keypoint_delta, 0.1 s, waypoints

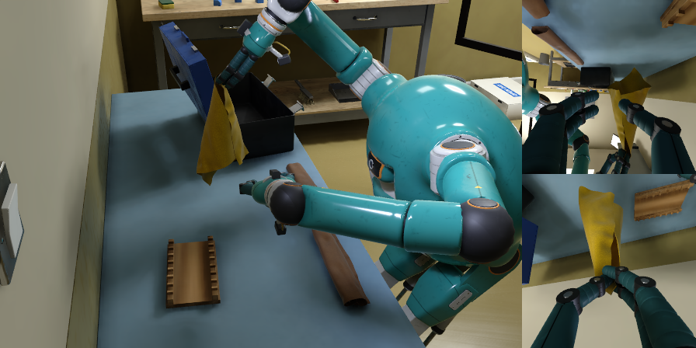R -79 424 1126, -62 79 2, -4 0 -100, 0, tips 0 -2 144, 12 -1 146, -12 3 148. L 4 598 975, -19 38 91, -98 -1 -20, 27, tips 0 22 145, 12 -22 147, -12 -22 147. Base. Camera 788, 0 51 86, 100 0 0

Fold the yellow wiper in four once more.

R500496507498500487502500487t500519488i500486492m500480489 L493500510496505496505505498t500502500i500499500m500499500 B500500500
